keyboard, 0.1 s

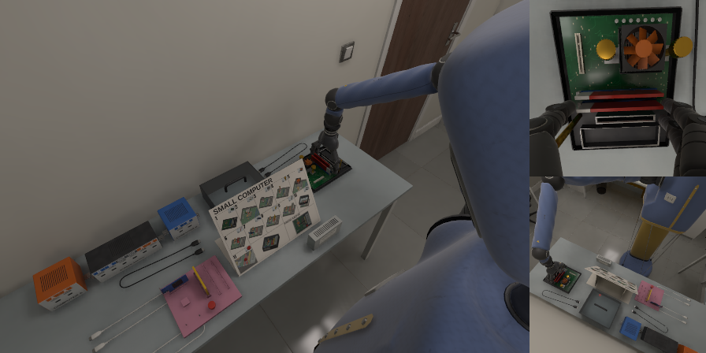R 274 1019 1026, -1 100 1, -51 -1 86, 141, tips 0 -81 176, 15 82 178, -15 82 178. Base. Camera 1065, -2 74 67, 100 3 0

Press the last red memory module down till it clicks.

> r8 z2
